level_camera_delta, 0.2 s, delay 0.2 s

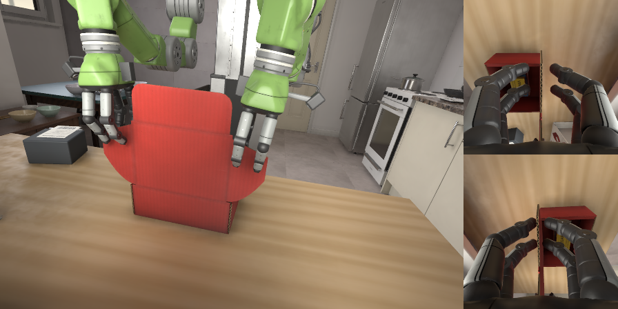R -210 170 442, 9 99 -5, 22 3 97, 9, tips 19 -12 146, 18 13 146, -18 10 147, -18 -13 146. L 47 171 388, -12 99 -1, -21 -3 -98, 28, tips 19 20 146, 18 -25 146, -18 -24 146, -18 24 146. Base. Camera 1103, 3 40 92, 100 -9 0

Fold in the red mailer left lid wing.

R500501500500500500496t500498500i500494500m500495500r500504500 L501500500500500500488t500494500i500506500m500506500r500494500 B500500500
